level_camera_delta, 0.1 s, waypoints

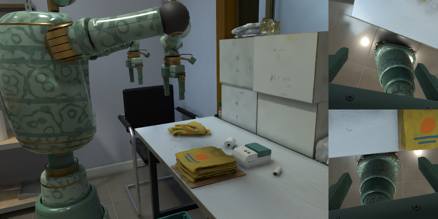R 29 196 1059, 0 100 0, 46 0 -89, 110. L -158 173 1390, 0 100 0, 46 0 -89, 110. Base. Camera 1228, -1 24 97, 100 6 0

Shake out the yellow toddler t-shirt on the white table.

R500500500 L500500500 B511508493
